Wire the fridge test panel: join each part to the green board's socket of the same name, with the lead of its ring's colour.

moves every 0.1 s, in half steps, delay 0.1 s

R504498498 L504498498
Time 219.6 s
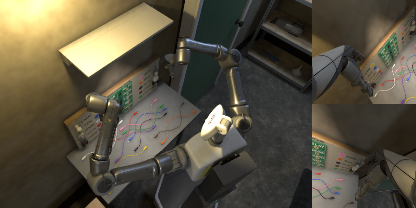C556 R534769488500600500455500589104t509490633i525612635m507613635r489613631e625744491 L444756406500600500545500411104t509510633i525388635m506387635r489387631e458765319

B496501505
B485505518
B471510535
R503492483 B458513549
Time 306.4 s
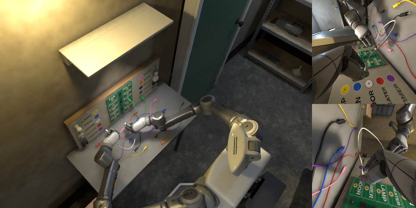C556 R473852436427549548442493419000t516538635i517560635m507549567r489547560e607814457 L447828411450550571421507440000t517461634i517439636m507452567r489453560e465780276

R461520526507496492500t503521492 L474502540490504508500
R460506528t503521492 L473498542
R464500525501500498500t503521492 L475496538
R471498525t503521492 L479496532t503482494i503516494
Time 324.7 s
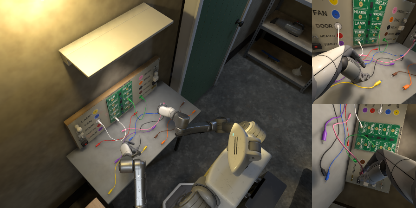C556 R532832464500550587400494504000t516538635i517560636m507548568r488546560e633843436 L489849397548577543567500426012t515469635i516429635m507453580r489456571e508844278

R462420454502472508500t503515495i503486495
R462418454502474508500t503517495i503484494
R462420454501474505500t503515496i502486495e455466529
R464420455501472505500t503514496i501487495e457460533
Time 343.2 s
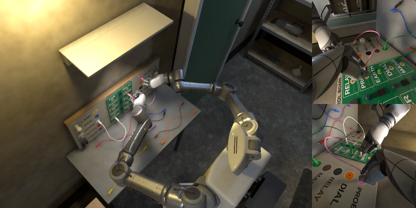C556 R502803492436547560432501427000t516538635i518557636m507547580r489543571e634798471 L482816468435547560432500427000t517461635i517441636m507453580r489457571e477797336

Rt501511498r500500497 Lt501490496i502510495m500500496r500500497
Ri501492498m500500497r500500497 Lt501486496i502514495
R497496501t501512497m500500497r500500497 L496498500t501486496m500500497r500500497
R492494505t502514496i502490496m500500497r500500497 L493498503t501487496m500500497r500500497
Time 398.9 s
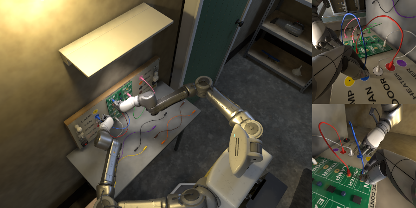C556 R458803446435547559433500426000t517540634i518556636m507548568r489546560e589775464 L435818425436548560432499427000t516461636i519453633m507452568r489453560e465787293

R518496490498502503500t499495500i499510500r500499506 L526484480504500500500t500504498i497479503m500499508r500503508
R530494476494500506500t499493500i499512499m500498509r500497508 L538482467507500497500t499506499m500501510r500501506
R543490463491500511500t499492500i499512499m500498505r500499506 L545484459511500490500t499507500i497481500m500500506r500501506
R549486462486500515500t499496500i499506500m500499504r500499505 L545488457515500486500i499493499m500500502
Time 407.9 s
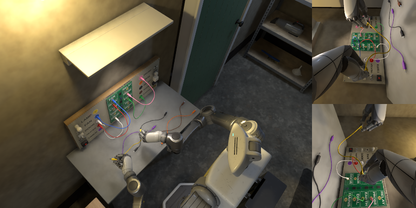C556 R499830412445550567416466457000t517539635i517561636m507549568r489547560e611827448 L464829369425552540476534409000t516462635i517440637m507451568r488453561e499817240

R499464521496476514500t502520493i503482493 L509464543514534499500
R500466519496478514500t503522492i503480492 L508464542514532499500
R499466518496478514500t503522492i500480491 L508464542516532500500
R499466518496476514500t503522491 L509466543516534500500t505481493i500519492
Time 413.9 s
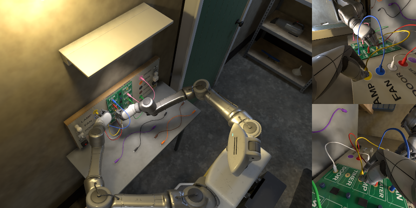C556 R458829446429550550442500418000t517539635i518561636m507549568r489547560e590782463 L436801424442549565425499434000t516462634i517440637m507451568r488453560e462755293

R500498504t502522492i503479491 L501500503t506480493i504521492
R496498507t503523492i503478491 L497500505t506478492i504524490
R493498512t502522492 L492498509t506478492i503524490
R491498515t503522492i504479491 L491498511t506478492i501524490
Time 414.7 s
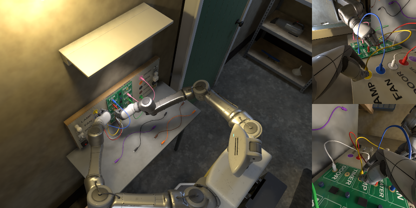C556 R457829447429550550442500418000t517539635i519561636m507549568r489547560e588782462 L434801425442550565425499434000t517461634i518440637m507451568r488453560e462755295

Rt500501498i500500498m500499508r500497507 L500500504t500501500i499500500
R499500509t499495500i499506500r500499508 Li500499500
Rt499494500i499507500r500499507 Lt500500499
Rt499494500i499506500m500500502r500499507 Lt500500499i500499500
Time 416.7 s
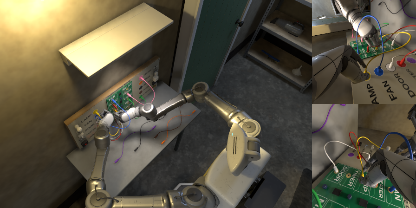C556 R460830445435547560433500426008t516533634i517568635m507548580r489544572e590787461 L437803423435548560432499427009t516467634i517431635m507453580r489457571e462757291

hold
Rt500501500i500498500 Lt500499500i500502500
Rt500504500i500496500 Lt500497500i500505500
Ri500495500
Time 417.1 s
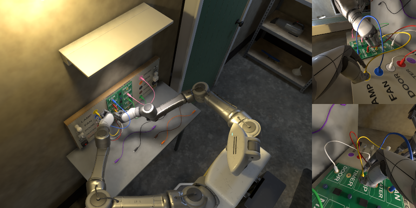C556 R460830445435547560432500426007t516534634i517567635m507548580r489544572e590787461 L437803423435548560432499427008t516467634i517432635m507453580r489457571e462757291

Rt500503500i500495500 Lt500497500i500505500
Rt501503500i501495500 Lt501497500i501505500
Rt501503500i501495500 Li501505500
Rt501503500i501495500 Lt501497500i501505500
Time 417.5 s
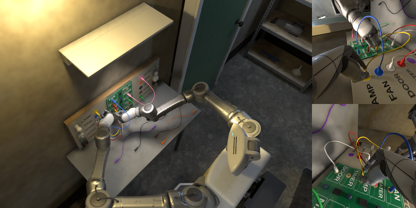C556 R460830445435547560433500426000t517538634i517561636m507548580r489544572e590787461 L437803423435547560432499427001t516463634i517439636m507453580r489457571e462757291

Rt500499500i500499500 Lt500497501i500505500
Rt500505499i500494498m500499499r500500499 Lt500497501i500505500
Rt501508498i501491497m500500496r500500497 Lt501496500i500501499
Rt501509498r500500497 Li501506498
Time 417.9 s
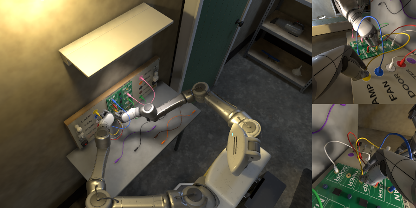C556 R460830445435546560432500426000t517539634i518558636m507547580r489544571e590787461 L438802423435547560432499427000t516461635i518443636m507453580r489457571e462757291

R503498499t501508498m500500496r500500497 Lt501490497i502510497m500500498r500500498
Rt500507498m500500497r500500497 Lt502486495i503514495m500500496r500500497
Rt500506498i501494498m500500497r500500497 Lt502483495i503516494r500500497
R502498501m500500497r500500497 L502498501t502483495m500500497r500500497
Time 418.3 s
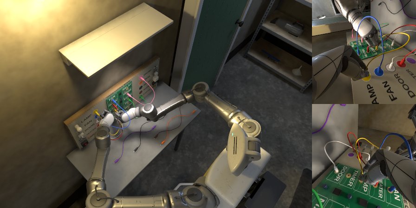C556 R460830445435547560432500426000t517539634i518558636m507547575r489544567e590787461 L438802423435547560432499427000t517460635i519444636m507453577r489457569e462757291

R500498504m500500497r500501497 L498496503t502484495m500500497r500500497
R496498507 L495496509t502485495m500500497r500500497
R493498512t500507498i501492497 L493498512t502485495m500500497r500500497
R491500515t501509498i502491497m500500498r500501499 L489500514t502485495m500500497r500499497
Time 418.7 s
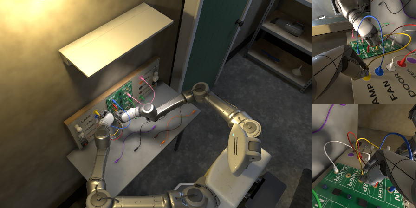C556 R459829445435546560433500426000t517539634i518558636m507548572r489545564e589787461 L437802423436547560432499427000t517459635i522446636m507453574r489457565e462757291

R489502519t500508498i501492497r500501498 L485502517t502485495m500500497r500499497
R487504522t501508498m500500499r500501499 L484502519t502485495m500500497
R485504526t501507498m500500501r500500501 L483502520t502485495m500500497r500499498
R487502522m500500502 L484498519t502485495m500499498
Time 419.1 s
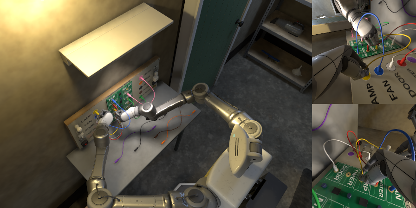C556 R458830446435547559433500426000t517539634i518557635m507548570r489546562e589787460 L436803424436548560432499427000t517458634i522448635m507453570r489456562e462758293

Rt501508498i501493498r500499502 Lt501490497i498508496r500498499
Rt501508498 Lt501492498i498507497m500500501r500499501
Rt501508498m500500501 Lt501492498m500500503r500500502
hold
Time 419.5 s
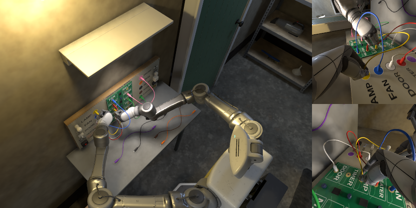C556 R458830446435547559433500426000t517539634i518557635m507548572r489545564e588787460 L436803424435548559432499427000t517458634i520448635m507452569r489454561e462758294

Lt501491498i500508497m500500503r500501502
Lt501489497i500508497m500500501
Lt502486496i501508497m500500499
Lt502483495i501509496r500499499
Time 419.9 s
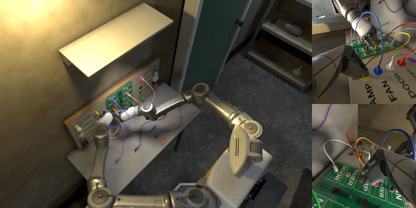C556 R458830446435547559433500426000t517539634i518557636m507548573r489545564e588787460 L436804425436548560432499427000t516461636i519451633m507452572r489455564e462758295

Lt502482494i501509496m500500498r500499498
Lt502481494i501510496m500500498
Lt502481494r500499498
Lt502481494m500499498
Lt502481494
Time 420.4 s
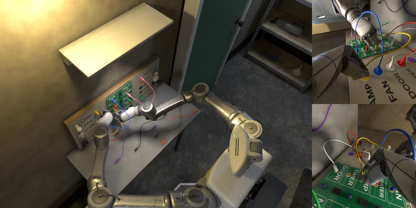C556 R458830446435547559433500426000t517539634i518557636m507548573r489545564e588787460 L436804425436548560432500427000t516462636i520453633m507451568r489453561e461759295

Lt502481494
R491500518t501507498i501494498m500500501r500500501 L492488505t502482494i501507497
R500500507t500503499i500500499m500500503r500499503 L503488495t501490496i499498500m500501504r500502503
R513498494499502502500t499497500i499507500m500499506r500499505 L515488483503500502500t500500498i498485502m500501506r500503507
R527496479495500504500t499494500i499510500m500500502r500499506e519514507 L529486471507500497500t499506499i497480502m500501510r500501507
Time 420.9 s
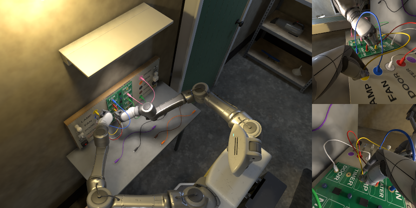C556 R459830446435547560432500426000t517539634i518559635m507547575r489544566e589787460 L436804424435548560432500427000t517461635i519451634m507452570r489454562e461759294

R539494465492500509500t499493500i499510500m500500502e531532507 L542484460510500492500i498480501m500500507r500501506
R549486462486500515500t499496500i499506500m500500502e542552504 L548486454514500488500i498488500m500500503r500501505
R549488464482500519500m500500502e550572498 L546488455519500484500i500497500m500500502r500501503
R547490468477500523500m500500502 L540490456524502479500i500501500
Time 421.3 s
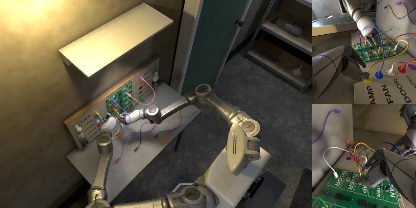C556 R466828439431547556433489427009t516533634i517568635m507547579r489544571e596793462 L444801416439547563433511427009t516467634i516430635m507452578r489456571e462764283

R549490469474500524500 L538494455527502474500
R551488470474502524500 L539492451527500474500m500501501
R554486472478504522500 L539490446524496475500
R562486474483508518500 L538490441521494473500
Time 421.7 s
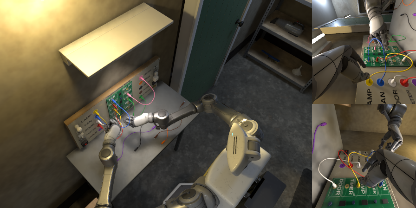C556 R476827432424545548436464432009t516533634i516569635m507547580r489544572e609812459 L452799406447545572437536431009t516467634i517431635m507453580r489456571e468783268

R567484477487512511500 L532492438513492470500
R570482481493516503500 L530496434505492468500
R574482486498520496500 L528498430499490467500
R577482488500522493500e525492513 L524498426494488466500
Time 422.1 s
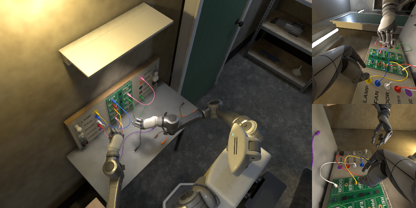C556 R490823427427545551432456442009t516533634i516569635m507547580r489544572e620822455 L459798392454551573451554431008t516467634i517432635m507453580r489456571e476792254

R580480487501522491500e518488513 L523498423494486466500
R580480487502524489500 L523498423493486465500
R581480490503524488500 L523498423493488465500
R579480489503524488500 L523498423493488465500
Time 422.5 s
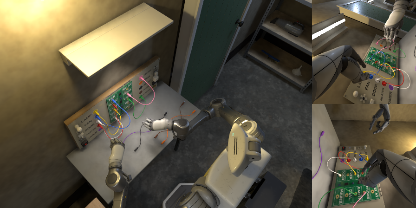C556 R508819425439549563421461454009t516533634i516569635m507547580r489544572e626821457 L464798375462565566473560425008t516467634i517432635m507453580r489456571e483786239

R579482489502524489500 L523498423491488464500
R579482489502524489500 L521498422491486464500
R576484490503524488500e485512486 L521500426493486465500
R567488493503524488500e477512484 L518506434493488465500
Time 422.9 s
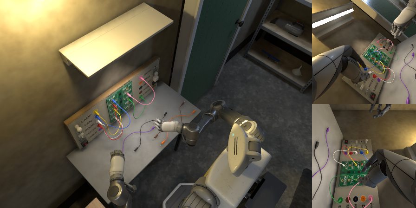C556 R525816424454552572411468467009t516533634i516569635m507547580r489544572e627824455 L469798358475577559496560420008t516467634i517432635m507453580r489456571e494773224

R554496500503524488500e473518479 L510516448491488464500
R535510504503524488500e469520477 L502528466491486464500
R514522511502524489500e468518476 L495538485491486464500
R494534518503526488500e468516476 L486550503492488467500
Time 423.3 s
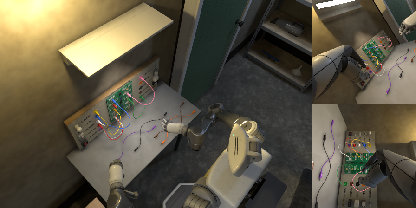C556 R535817424471554579405475482009t516533634i516569635m507547580r489544572e623827452 L471803348492584553519553418008t516467634i517432635m507453580r489456571e501762217

R480542521503524488500e468514476 L481560516492488467500
R472546523502522489500e470512480 L479564523492488467500
R471550525502522489500e470510480 L480564525493488465500
R473550526502524489500 L480564525493486465500
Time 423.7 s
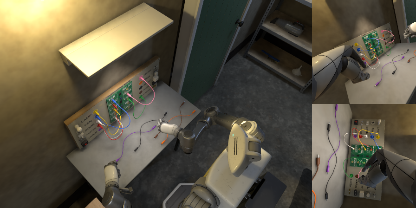C556 R531826429491555583401484499009t516533634i516569635m507547580r489544572e617830447 L467817352510587548539541417008t516467634i517432635m507453580r489456571e494763223

R473548526501522491500 L482566526492486467500
R473548526501522491500 L482568526492488467500
R470550526502522489500 L480566525492488467500
R470550526502520489500 L480566525492488467500
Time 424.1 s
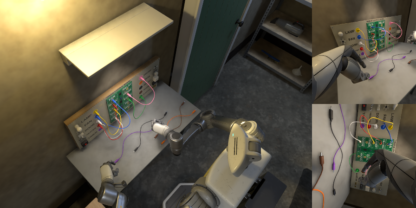C556 R525838435510554584402492517009t516533634i516569635m507547580r489544572e610833441 L463832357528585545555524420008t516467634i517432635m507453580r489456571e486769232

R470548526501520491500 L480566525492488467500
R472548527501522491500e462498477 L480566525492488467500
R478540522502518492500 L483556520491490472500
R489522510 L491528511
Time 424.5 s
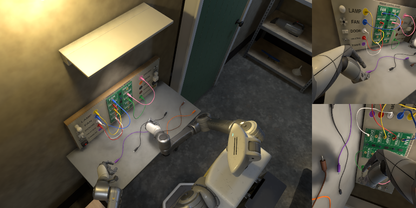C556 R519848441528551581406499533009t516533634i516569635m507547580r489544572e603834436 L459847363546577544565504424008t516467634i517432635m507453580r489456571e478772244

R501504503 L501504503497496498500
R507496500499500502500 L507496497499498502500
R505496499
hold
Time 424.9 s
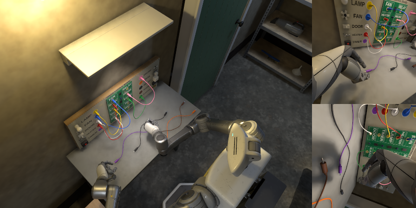C556 R518850442530551581406500535009t516533634i516569635m507547580r489544572e601834435 L458849364548577543567500426008t516467634i517432635m507453580r489456571e476773247

hold
hold
R500498500
L506498501
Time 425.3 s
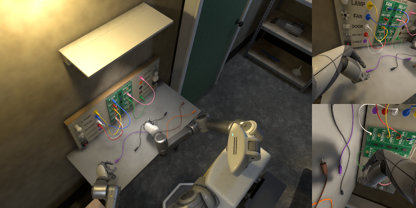C556 R518850442530551581406500535009t516533634i516569635m507547580r489544572e601834434 L458849364548577543567500426008t516467634i517432635m507453580r489456571e476773247

hold
hold
R504536500500498500500
R506572501
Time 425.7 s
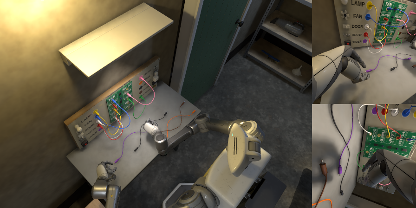C556 R517851442530551581406500535009t516533634i516569635m507547580r489544572e600834434 L458849364548577543567500426008t516467634i517432635m507453580r489456571e476773247

R508580502500498500500
R506568501e514512492
R504552500
R502536501500498500500
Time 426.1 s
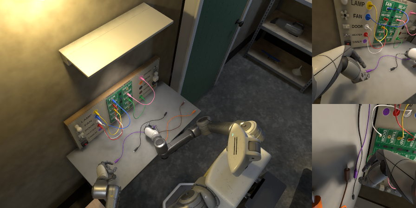C556 R518867442530550581406500534009t516533634i516569635m507547580r489544572e604838432 L458849364548577543567500426008t516467634i517432635m507453580r489456571e476774247

R503522499
R503512499
R503506499
hold
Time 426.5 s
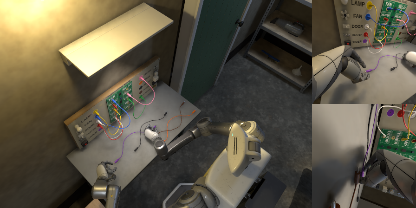C556 R518872442529550582406500533009t516533634i516569635m507547580r489544572e605839430 L458849364548577543567500426008t516467634i517432635m507453580r489456571e476774247

hold
Rt500501500i500499500 L502498501
Rt501504500i501496500
hold
Rt501505500i501495500
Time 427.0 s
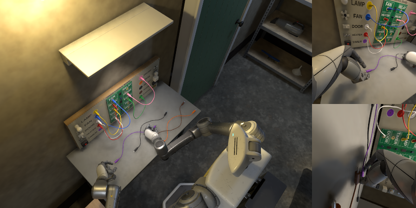C556 R518872442529550582406500533009t516533634i516568636m507547580r489544572e605839430 L458849364548577543567500426008t516467634i517432635m507453580r489456571e476773247

R503502502t501506500i501493500
Rt501506500
Rt501507499i501491499
Rt501508499i501490499
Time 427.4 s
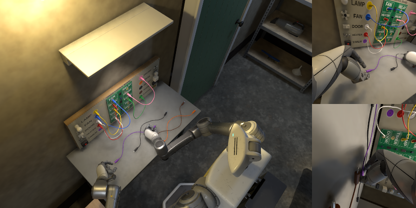C556 R518872442529550582406500533005t516535635i517566637m507547580r489544572e605839430 L458849364548577543567500426008t516467634i517432635m507453580r489456571e476773247

Rt501508499
Rt501508498i502491497r500500499
Rt502515495i503485494m500500497r500500497
Rt502522491i504479490
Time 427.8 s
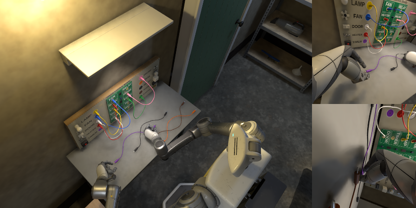C556 R518871442529550582406500533001t516537636i517562637m507547580r489544571e605839430 L458849364548577543567500426008t516467634i517432635m507453580r489456571e476773247

Rt502523491i504478490m500500496r500500497 Lt500502500i500498500
R504496500t502523492i504477491m500500497r500500497 Lt500503500
R504488500t502522492i504478491m500500497r500500497
R503476502t502522492m500500497r500500497 L504498500
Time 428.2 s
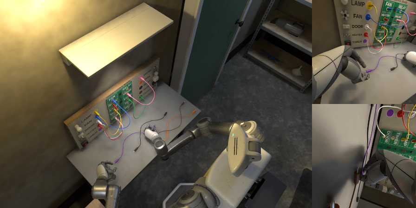C556 R518871442529550582406500533000t517539635i518561636m507547576r489544567e605839430 L458849364548577543567500426010t515468634i517430635m507453580r489456571e476773247

R503464499t502519493i501481492m500500497r500501497 Li499499500
R503450499t502513496i500487495m500500497r500501497
R499440497499498502500t502512497i501489497m500500497r500501497
R493434491499492502500m500500497r500501497e483480518
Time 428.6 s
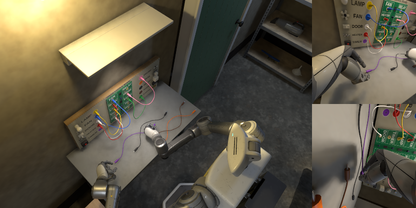C556 R518864442529550581406500533000t516538635i517560636m507547572r489544564e605838432 L458849364548577543567500426012t515470634i516430635m507453580r489456571e476773247

R485434482501488503500m500500497e480476518
R474434470501480503500t502512496i501488496m500501498r500501499
R464436462501472505500
R458438457500466507500
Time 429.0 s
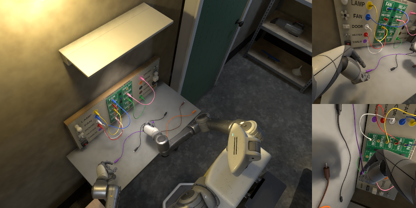C556 R514850438520551584403499524000t516538635i518561637m507548568r489546561e601833436 L458849364548577543567500426012t515470634i516429635m507453580r489456571e476773247

R457440455500464507500t502514496r500501499
R457440455500464507500t502516495i502486495e474468520
R456438457500464507500t503518494i503484494
R454438456500464507500t503520493i503482493
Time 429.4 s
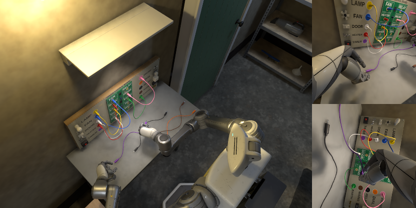C556 R503837429495551586400494498000t516538635i517560636m507548568r489547560e597828439 L458849364548577543567500426012t515470634i516429635m507453580r489456571e476773247

R455440454500464507500t503522492i503481492
R457440455500464507500t504524491i504479491
R456438457500464507500t503524491
R455440459499464506500t503523491e478456522
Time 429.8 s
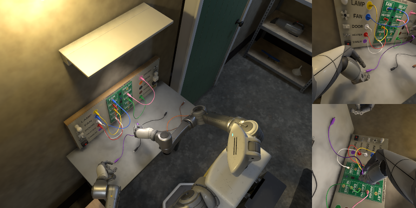C556 R491824419470550581405489471000t516538635i517560636m507548568r489547560e592821442 L458849364548577543567500426012t515470634i516429635m507453580r489456571e476773247

R455440459499462506500t503523491e478452522
R456438460500462507500t503523491e480454521
R462434463500464507500t503523492e480452521
R470426468499466506500e482446522
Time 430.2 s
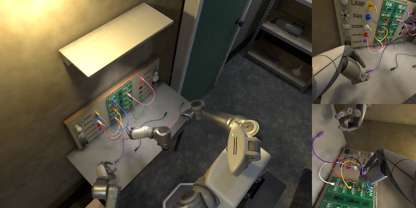C556 R480811409447548570417486447000t516538635i517560636m507548568r489547560e587811446 L458849364548577543567500426012t515470634i516429635m507453580r489456571e476773247

R477418472498468503500e485438526
R486412480499470502500e489426533
R495406485499472502500
R498402487499472502500
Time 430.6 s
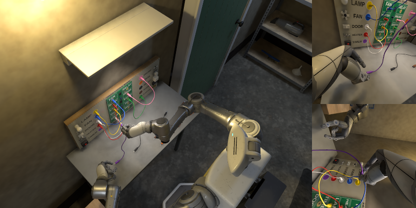C556 R473794402431546555432484429000t516538635i517560636m507548568r489547560e583798452 L458849364548577543567500426012t515470634i516429635m507453580r489456571e476773247

R499404486500472500500
R498410487500474500500 L505500503
R499422490498478499500 L508504507
R501450494498484499500 L513514517
